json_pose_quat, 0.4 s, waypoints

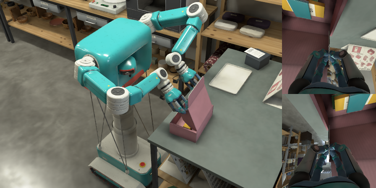R 509 -94 177, 71 -2 -70, 57 61 55, 1, tips 0 -6 122, 8 0 122, 0 8 122, -6 0 122. L 491 103 178, 70 13 -70, -65 52 -55, 0, tips 0 7 122, 7 0 122, 0 -6 123, -8 0 123. Base. Camera 1020 -1045 1206, -48 59 -65, 80 59 -6
{"right": {"position": [0.509, -0.094, 0.177], "rotation": [0.350, 0.412, 0.826, 0.159], "gripper": 0.001, "thumb": [0.000, -0.006, 0.122], "index": [0.008, 0.000, 0.122], "middle": [0.000, 0.008, 0.122], "ring": [-0.006, 0.000, 0.122]}, "left": {"position": [0.491, 0.103, 0.178], "rotation": [0.362, -0.472, 0.793, -0.132], "gripper": 0.000, "thumb": [0.000, 0.007, 0.122], "index": [0.007, 0.000, 0.122], "middle": [0.000, -0.006, 0.123], "ring": [-0.008, 0.000, 0.123]}, "base": [0.000, 0.000, 0.000]}

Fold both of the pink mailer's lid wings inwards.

{"right": {"position": [0.479, -0.104, 0.137], "rotation": [0.499, 0.340, 0.761, 0.236], "gripper": 0.000, "thumb": [0.000, 0.023, 0.095], "index": [-0.031, 0.000, 0.080], "middle": [-0.001, -0.030, 0.080], "ring": [0.033, 0.000, 0.077]}, "left": {"position": [0.455, 0.101, 0.138], "rotation": [0.516, -0.394, 0.733, -0.201], "thumb": [0.000, -0.021, 0.096], "index": [-0.032, -0.001, 0.079], "middle": [0.000, 0.034, 0.075], "ring": [0.032, -0.001, 0.078]}}
